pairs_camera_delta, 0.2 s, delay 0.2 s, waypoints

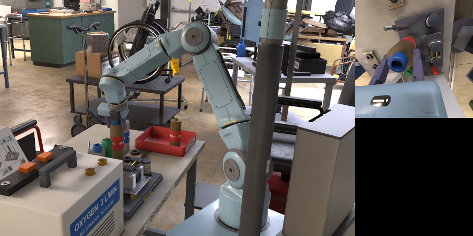R -200 31 1426, 8 79 61, 95 13 -29, 49. Base. Camera 735, 4 -95 -32

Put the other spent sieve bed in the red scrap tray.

position x=+40 y=-70 z=-32 rotation rx=-0.7 ry=-0.3 rz=+0.1 grip=-9 | base forward=+0 left=+1 turn_left=+0.0
